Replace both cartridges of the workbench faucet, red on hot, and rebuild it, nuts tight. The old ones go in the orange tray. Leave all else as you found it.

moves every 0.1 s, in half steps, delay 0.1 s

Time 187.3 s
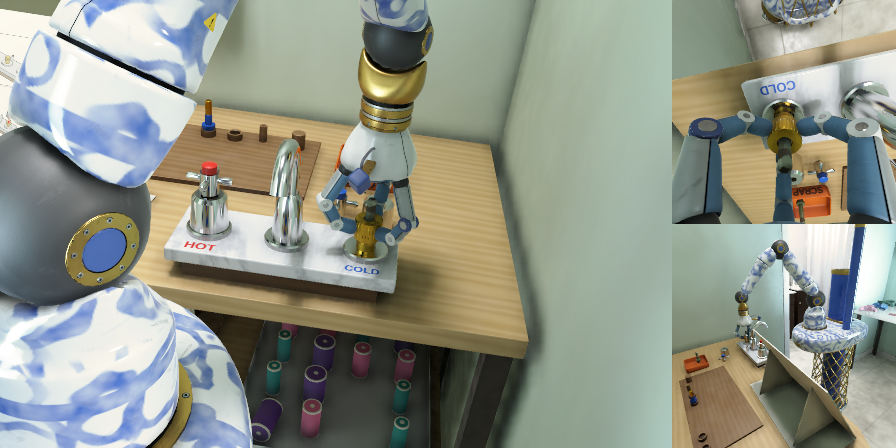C531 R520613429500600500415500553028t500478632i519512633m481510632e495491378

R501496498501398498500
R501496498500400500500
R502496499500400500500m512495493
R502496499500398500500
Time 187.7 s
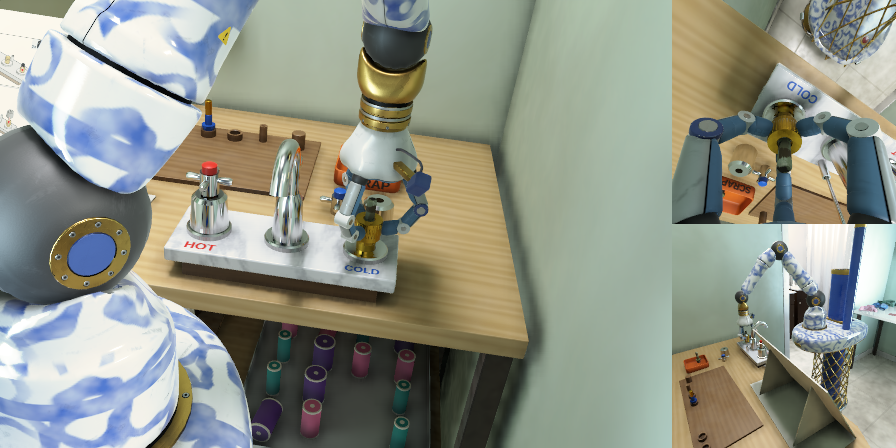C531 R520613429500600500401500490028t500478632i519512632m481510632e500492375

R503496497500398500500
R503496497500398500500
R502498499501398498500
R502498499501406498500e517506486
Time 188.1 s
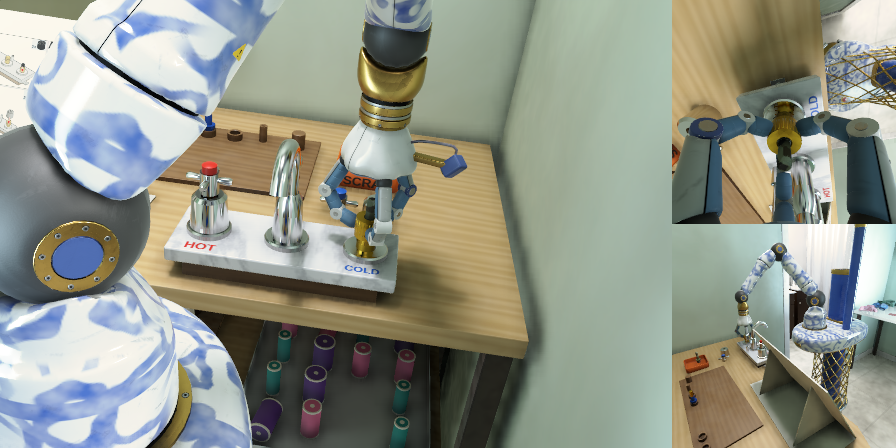C531 R520612429500600500435500424028t500478632i519511632m482510632e505494371

R502494499500442500500
R503492497
R501494498t500505497i491495495m509496495
R501496498500500500500t500506496i490494494m510496494
